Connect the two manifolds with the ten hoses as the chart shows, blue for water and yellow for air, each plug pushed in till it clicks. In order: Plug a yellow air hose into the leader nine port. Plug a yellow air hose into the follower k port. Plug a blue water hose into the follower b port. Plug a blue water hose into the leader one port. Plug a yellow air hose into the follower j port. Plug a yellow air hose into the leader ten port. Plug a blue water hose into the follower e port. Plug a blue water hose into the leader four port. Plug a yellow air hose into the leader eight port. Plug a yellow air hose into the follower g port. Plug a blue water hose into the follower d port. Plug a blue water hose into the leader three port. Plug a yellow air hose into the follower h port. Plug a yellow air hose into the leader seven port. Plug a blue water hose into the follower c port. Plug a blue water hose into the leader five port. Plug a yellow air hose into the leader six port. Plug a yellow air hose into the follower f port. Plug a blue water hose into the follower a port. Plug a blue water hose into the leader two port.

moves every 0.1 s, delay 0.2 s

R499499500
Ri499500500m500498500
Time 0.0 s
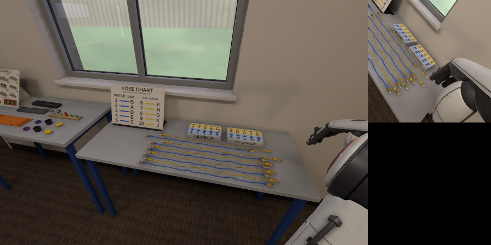C534 R637614364501600500482500598136t521485675i530648677m506649678r482650673l460647646e560542279

Ri497500500m500473498r500485502l500497502
Ri494500500m501437479r501441491l502469509
Ri493500499m502424446r502417458l509424494
R499499499m503447440r503432425l510415454
Rm502479459r502471436l506448436
Rm501496485r501495468l501487452
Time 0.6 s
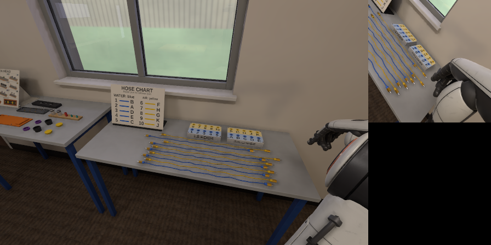C534 R637614364500600500482500598109t521484675i524647677m507582652r483586659l464606654e560542279

Rm500499492r501500493l500502483
Ri500501500m500500494r501500497l501502492
R498504505497500499500t500506501i500496500m500500495
R498511514493500497500t500511501i500490500
R496518527490500495500t500514501i500488500
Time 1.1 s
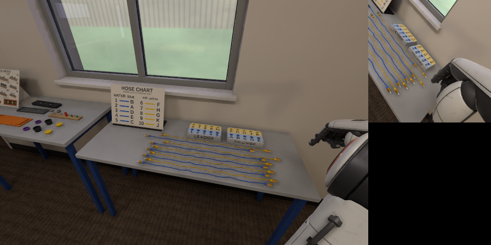C534 R637613364500600500482500598097t521484675i522643678m509562608r486557595l469555588e560542279

R495522537487500492500t500513500i500489500
R493522543487500489500t500513500i500488500
R492520547489500487500t500513500i500489500
R490516549492500486500t500513500i500489500
R488513550494500485500t500511500i500488494
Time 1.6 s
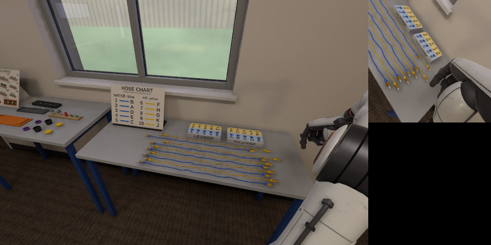C534 R635623378511597480483522596068t522504677i522626678m509562606r486557594l470555585e563546291

R485510550496499485500t500509497i500488488
R483508549499498485500t500509492i501489481
R481506548501498486500t501510483i502490485
R479504546502498487500i502490492
R477502545503497487500t500503491i501490498
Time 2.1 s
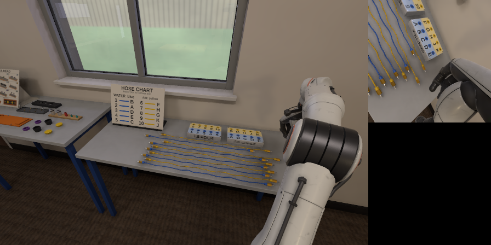C534 R630630404534588468491537593039t522522673i522604665m509562606r486557594l470555585e561554308

R474500545504497488500t501507493i501494499
R472499544505497489500t502512495i501494499
R471499542505496489500i500496500
R469499541506495490500t501507499
R468498538507496491500t500502500i500499500
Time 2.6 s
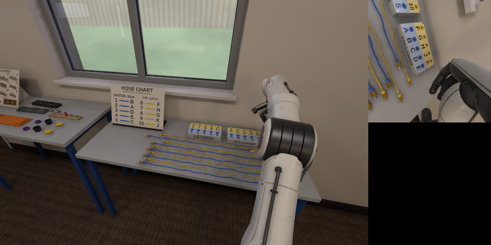C534 R620632427552581472496535594022t523533656i525592657m509562605r486557594l470555585e554561320

R466497537507496492500t500501500
R464496537507495492500t500502500
R463497535507495492500t500500499i500497499
R462497532507494493500t500504499i500494498m500500496r499501497l500501497
R461496531507494494500t500501500i500499500m500501500r499500500l500500499
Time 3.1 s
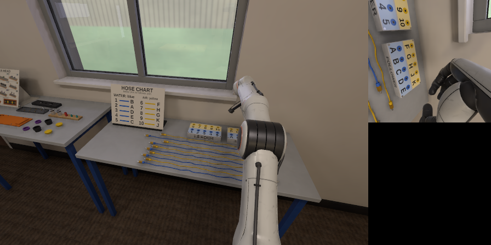C534 R604631450566573484495526596012t524542654i525589657m509562605r486557594l470555585e545568329

R460496530508494494500t500501501i500502501m500500502r500500501l500500501
R459496528508494495500m500500503
R457496526507494495500
R457495525507494496500
R457496523507494496500
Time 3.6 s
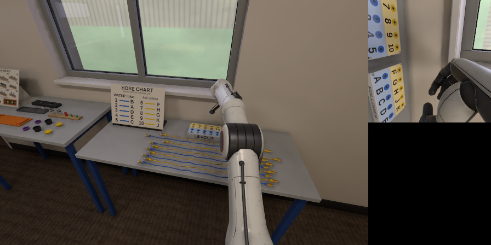C534 R581629470575566501487514598009t525545655i525589657m509561605r486557593l470556585e535574334

R456496521508493496500
R454497520508493497500
R455502518507494498500
R458510516506494498500
R470517510505495498500
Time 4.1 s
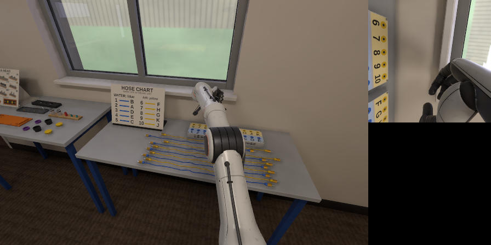C534 R557627483579559517477502597009t525544655i525589657m509561605r486557594l470556585e525579338

R486522504
R499517500
R501508499
hold
hold
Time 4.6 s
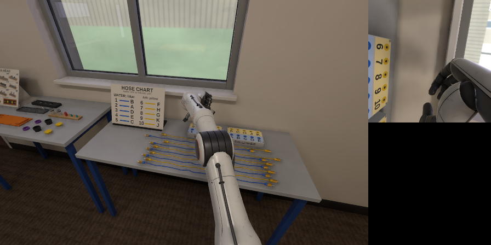C534 R544635489579556526471497596009t525545655i525589657m509562605r486557594l470556585e520584339

hold
hold
R501499498
R502498498
hold
hold
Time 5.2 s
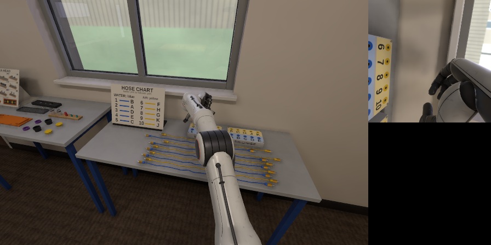C534 R544636489579556526471496596009t525545655i525589657m509561605r486557594l470556585e520583339

R500497498
R500486497
R499473496
R498462491
R497457486
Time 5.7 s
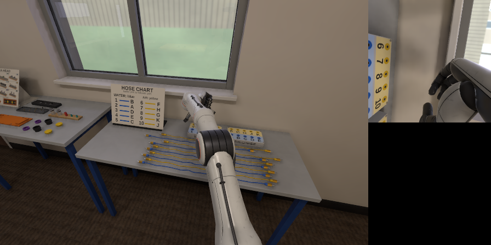C534 R544635488579556526471497596009t525545655i525589657m509561605r486557594l470556585e520582339

R496454480
R495458474
R494461469
R493464465
R492468462
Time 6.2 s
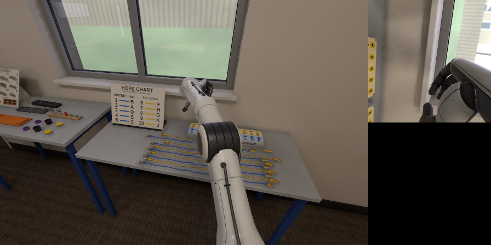C534 R543614482579556527470496595009t525545655i525589657m509562605r486557594l470556585e521569330

R492472460
R491476457
R491479456
R490481454
R491484453
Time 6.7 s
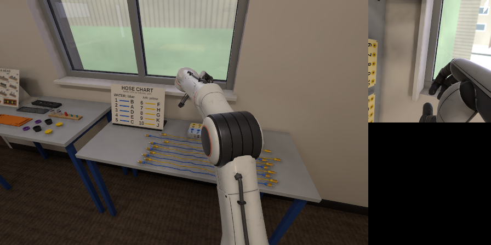C534 R538595460579555528470495595009t525544655i525589657m509562605r486557594l470556585e521551310

R491486452
R490488454
R492492462
R495495473
R498498486
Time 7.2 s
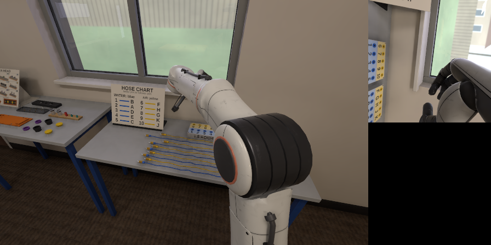C534 R532586435579555528470495595009t525544655i525589657m509562605r486557594l470556585e524540288

hold
hold
hold
hold
R501494499e500495501
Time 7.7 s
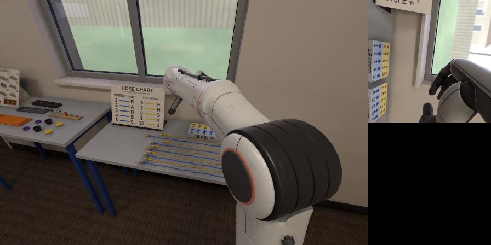C534 R530585428579556527470496595009t525544655i525589657m509562605r486557594l470556585e525538282

R501487499e500487500
R501481499e500481500
R501482499e500482500
R501487499e500487500
hold
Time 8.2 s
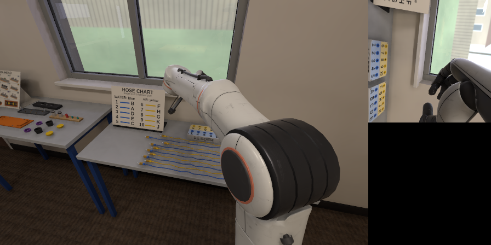C534 R530585428579556526471496596009t525544655i525589657m509562605r486557594l470556585e525538282

hold
hold
hold
hold
B503502498
B510506493
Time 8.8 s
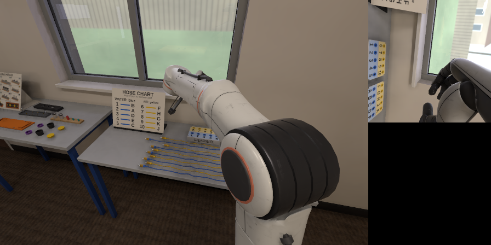C534 R530585428579556526471496596009t525544655i525589657m509562605r486557594l470556585e525538282

B519512487
B528517481
B535521476
B541525471
B547529467
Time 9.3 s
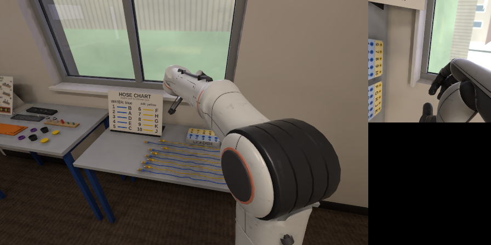C534 R530585428579556526471496596009t525544655i525589657m509562605r486557594l470556585e525538283

B551531465
B555533462
B558534459
B559534459
B557534461
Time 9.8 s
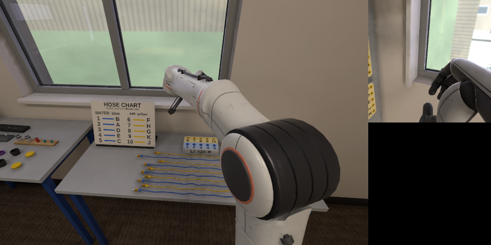C534 R530585428579556526471496596009t525544655i525589657m509562605r486557594l470556585e525538283

B555533462
B552531463
B548529466
B542526471
B535521476
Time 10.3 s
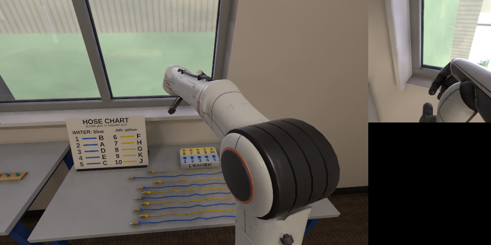C534 R531585428579556526471496596009t525544655i525589657m509562605r486557594l470556585e524538285

B528517480
B520513486
B511507492
hold
hold
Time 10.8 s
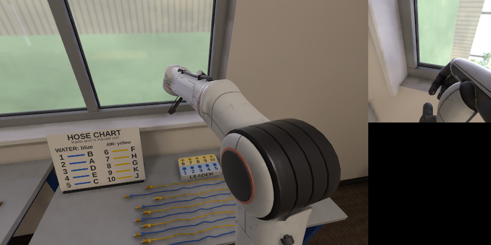C534 R531585428579556526471497596009t525544655i525589657m509562605r486557594l470556585e525538282

hold
hold
R492502493499499501500
R484505485498498502500
R479512482494497506500
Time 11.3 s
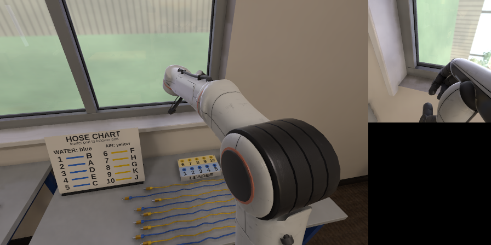C534 R530585428579556526471496596009t525544655i525589657m509562605r486557594l470556585e525538282

R480519483490496510500
R482524485489496513500
R485525487489496514500
R487524488489496515500
R488523489490496515500
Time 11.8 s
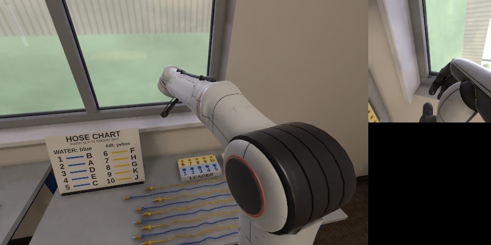C534 R520594420569568523465504594009t525544655i525589657m509562605r486557594l470556585e526537279

R488523490491497516500
R489524490491497517500
R490523490492497517500
R490524490493498517500
R490523490494499517500
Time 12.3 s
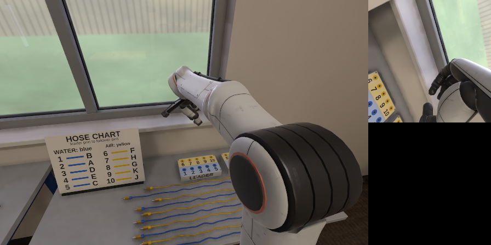C534 R511609414547587513456511589009t525544655i525589657m509562605r486557594l470556585e527537279

R490523490494499518500
R490524490495500518500
R491524491496501518500
R490524490496502519500
R490524490496503518500
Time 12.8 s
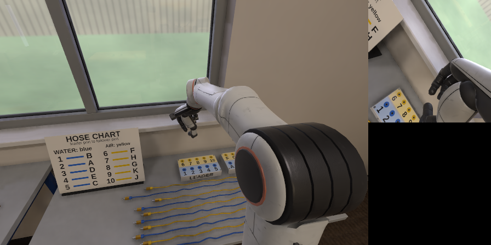C534 R503623408519598503451507587009t525544655i525589657m509562605r486557594l470556585e529537280

R490525490497504518500
R490526490497505518500
R490526490498506517500
R488527489498507516500
R487529487497509516500
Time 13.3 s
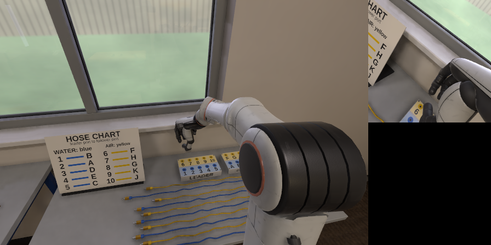C534 R495637402486599495455498589009t525544655i525589657m509562605r486557594l470556585e530538282

R486532486497510515500
R485534485497511513500
R483535483497512511500
R480536482496511509500
R477537480495510507500
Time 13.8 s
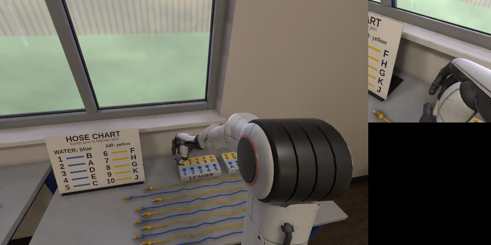C534 R486654396458591495471492596009t525544655i525589657m509562605r486557594l470556585e530539286

R474535479495508504500
R472532479496506502500
R477526485497504501500
R484519492
R492510497
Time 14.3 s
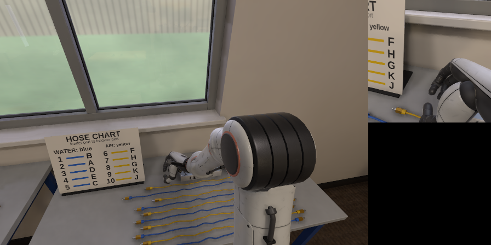C534 R473671386448585495487498599009t525544655i525589657m509562605r486557594l470556585e526541293

hold
hold
hold
R500499499
R498500499
R490507496500497500500
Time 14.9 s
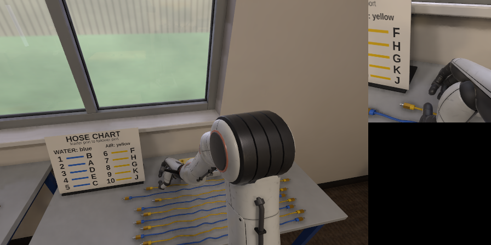C534 R467678383447585495490500599009t525544655i525589657m509562605r486557594l470556585e523543296

R482514494500495500500
R481517495500495500500
R483516495500496500500
R488515496
R491512497
